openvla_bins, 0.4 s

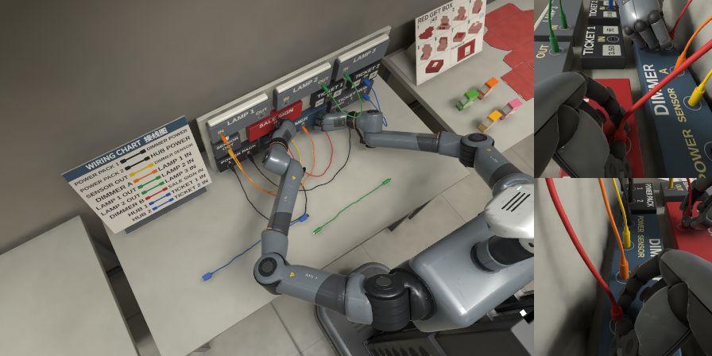R 203 -227 1473, -45 -32 83, -89 27 -37, 0, tips 17 34 108, 25 55 110, 6 46 63, -14 43 56. L 39 -180 1339, -39 -37 84, -76 65 -7, 0, tips 13 -35 105, 25 -55 109, 6 -45 63, -14 -43 56. Base. Camera 1279, 0 -43 -90

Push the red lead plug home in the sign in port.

128 128 128 128 128 128 0 126 119 135 129 136 135 128 128 126 128 128 127 131 132 126 128 128 128 0 128 130 129 128 127 130 128 128 128 128 128 128 128 128 128
